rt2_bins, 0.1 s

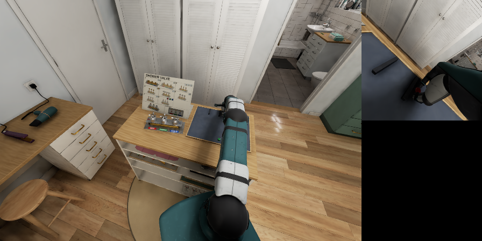R 702 -411 24, 0 0 -100, 84 -54 0, 6, tips 15 30 125, 16 59 126, 6 44 74. Base. Head -16 46. Camera -8 150 775, 68 -19 -71, -28 -96 0

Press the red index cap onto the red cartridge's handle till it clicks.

0 128 128 133 128 128 128 255 128 128 128 128 129 128 128 128 128 128 128 128 128 128
